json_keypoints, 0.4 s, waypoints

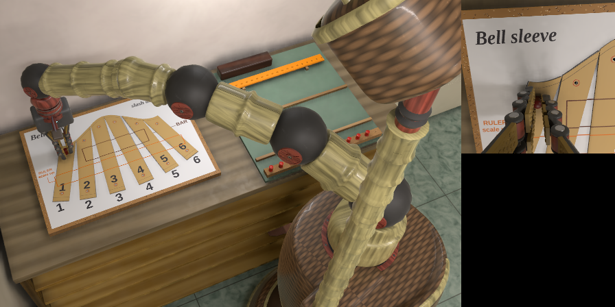R 756 380 39, 1 0 -100, -29 -96 0, 8. Base. Camera -182 636 1291, 42 -39 -82, -66 -75 3
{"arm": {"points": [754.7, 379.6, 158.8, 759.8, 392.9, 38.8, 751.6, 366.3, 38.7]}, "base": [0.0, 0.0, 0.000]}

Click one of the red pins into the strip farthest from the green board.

{"arm": {"points": [754.7, 379.7, 158.4, 761.0, 398.5, 38.4, 749.5, 361.2, 38.3]}, "base": [0.1, 0.1, 0.000]}
